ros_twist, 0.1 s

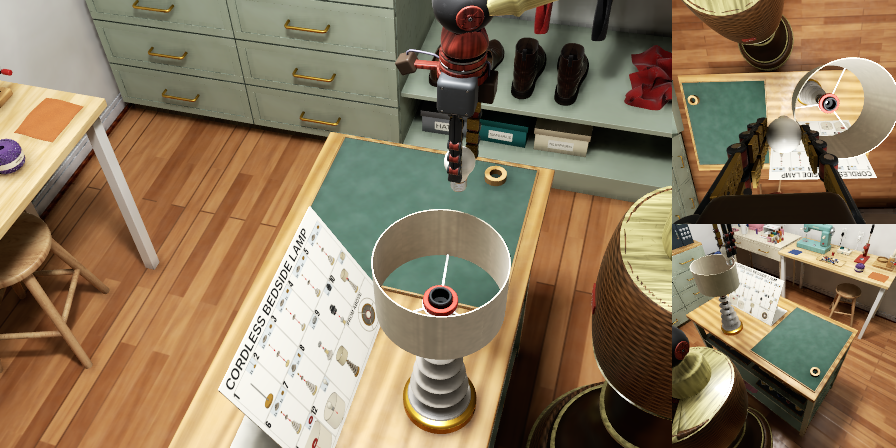R 465 119 535, 0 -1 -100, 11 99 -1, 45. Base. Camera 385 994 1383, 21 -63 -75, -97 -21 -9

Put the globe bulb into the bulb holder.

twist: {linear: {x: 0.027, y: 0.251, z: 0.009}, angular: {x: -0.04, y: 0.01, z: 0.67}}
gripper: {position: 0.043}
cmd_vel: {linear: {x: 0.000, y: 0.000}, angular: {z: 0.00}}
